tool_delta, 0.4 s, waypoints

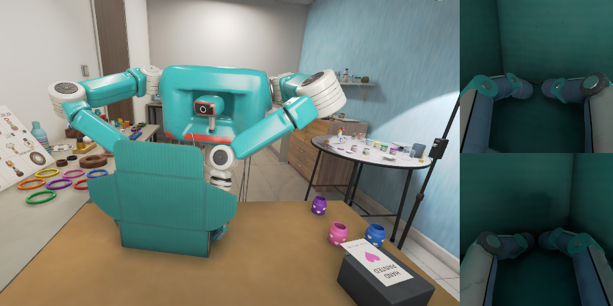R -246 406 480, 9 90 -42, -77 -20 -61, 13, tips 0 -12 122, 12 0 122, 0 14 123, -14 0 122. L -27 397 462, -12 94 -32, -64 17 75, 18, tips 0 16 119, 14 0 118, 0 -15 118, -15 0 118. Base. Camera 425, 2 32 95, 100 -6 0

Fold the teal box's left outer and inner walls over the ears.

R497499506500501500487t500507496i489500494m500487494r512500494 L500500507517493500483t500497501i496500500m500503500r504500500 B500500500
